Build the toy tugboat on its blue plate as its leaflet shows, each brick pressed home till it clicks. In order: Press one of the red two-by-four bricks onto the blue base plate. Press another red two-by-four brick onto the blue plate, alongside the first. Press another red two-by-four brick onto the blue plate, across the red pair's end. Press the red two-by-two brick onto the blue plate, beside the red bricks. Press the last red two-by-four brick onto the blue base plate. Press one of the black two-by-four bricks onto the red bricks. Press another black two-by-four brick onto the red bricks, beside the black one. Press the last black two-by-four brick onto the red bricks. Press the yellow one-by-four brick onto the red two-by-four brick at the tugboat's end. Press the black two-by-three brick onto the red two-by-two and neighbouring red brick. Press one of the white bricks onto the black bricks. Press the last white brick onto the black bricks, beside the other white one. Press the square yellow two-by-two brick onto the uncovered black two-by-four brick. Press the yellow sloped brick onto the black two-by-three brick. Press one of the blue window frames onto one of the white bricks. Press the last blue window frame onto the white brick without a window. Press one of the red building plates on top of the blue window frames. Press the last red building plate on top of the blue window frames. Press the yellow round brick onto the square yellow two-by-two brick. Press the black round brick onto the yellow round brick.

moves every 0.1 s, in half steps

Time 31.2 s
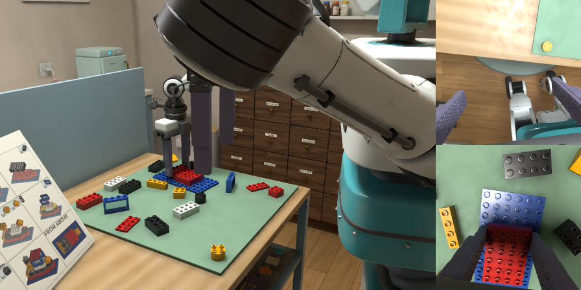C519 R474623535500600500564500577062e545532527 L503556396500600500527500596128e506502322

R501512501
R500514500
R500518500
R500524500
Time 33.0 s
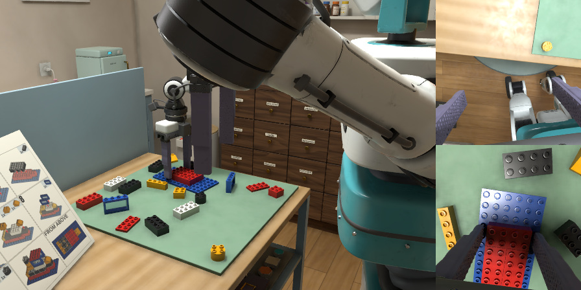C519 R474622535500600500563500577074e545532527 L503556396500600500527500596128e506502322

R537456485500504500500
R570468471499510499471e570462551
R589480463499508499500e578472554
R593488462500506500500e577480547
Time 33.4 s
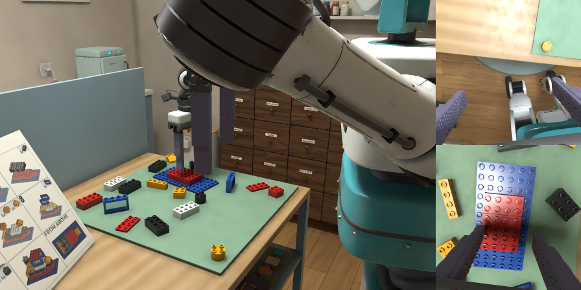C519 R487615530500600500567500574062e558524536 L503556396500600500527500596128e506502322

R594494461500506500500e578496543
R596496462499506499500e580506539
R596498462499506499500
R594500461
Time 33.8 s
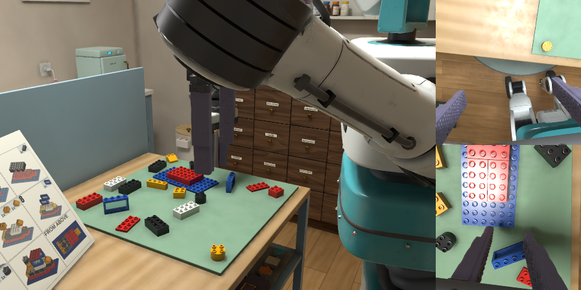C519 R507614522499600501570501572045e575523545 L503556396500600500527500596128e506502322

R596502459500504497500
R594502461499506496500e572526520
R594504461499506499500e574530516
R594506463499506499500e571524510
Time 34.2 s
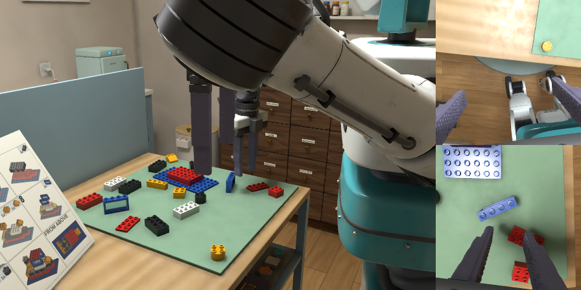C519 R527614513499600500572501569045e591528549 L503556396500600500527500596128e506502322

R589508463
R577510466500504497500
R560514475500506497500
R541514484499506499500
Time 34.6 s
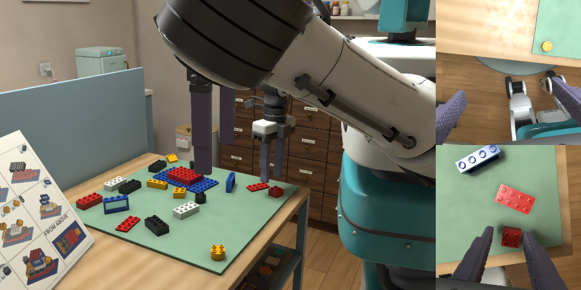C519 R544616506499600501575500566045e603532550 L503556396500600500527500596128e506502322

R520508491499504499500
hold
hold
hold
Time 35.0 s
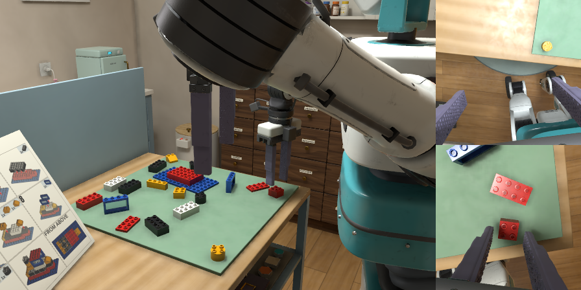C519 R547617505500600500576500565045e605533549 L503556396500600500527500596128e506502322

R499516501500498500500
R499530501
R500536500500498500500
R500532500
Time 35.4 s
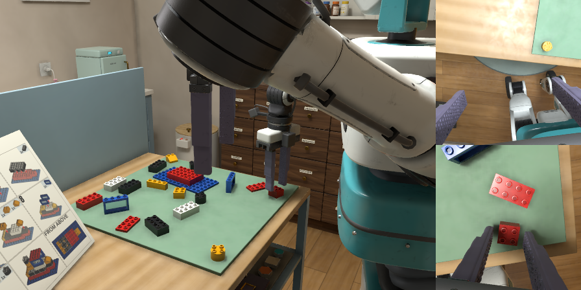C519 R546622505500600500575500566045e603534550 L503556396500600500527500596128e506502322

R500524500
R500514500
hold
hold
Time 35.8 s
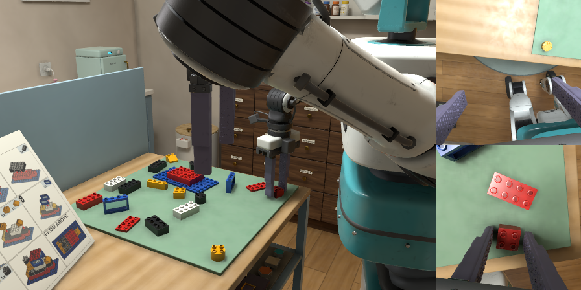C519 R547626505500600500575500566045e602534550 L503556396500600500527500596128e506502322

R500500500500500500460
R500500500500500500460
R500500500500500500460
R500500500500500500467
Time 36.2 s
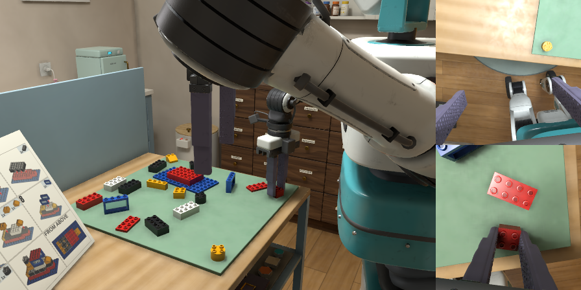C519 R547626505500600500575500566030e602534550 L503556396500600500527500596128e506502322

R499496501
R493482513500502500500
R482468530
R465468553500502500500
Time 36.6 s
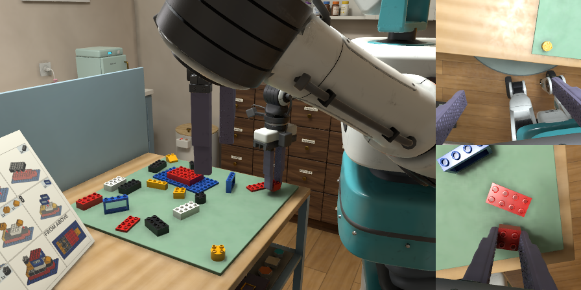C519 R544621509500600500576500565030e604534550 L503556396500600500527500596128e506502322

R451474576500504500500
R443478587
R442482588500502500500
R443486590503502500500
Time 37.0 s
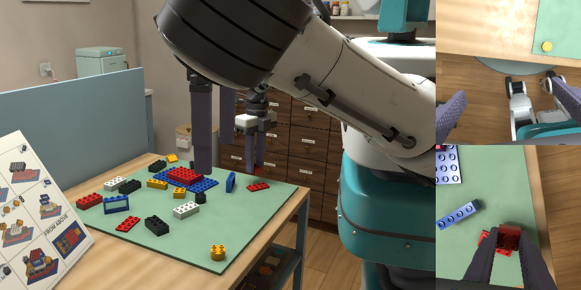C519 R532617528500600499578500563030e602533550 L503556396500600500527500596128e506502322

R443488590503504500500
R442490591
R442492591501502501500
R442494591501502501500
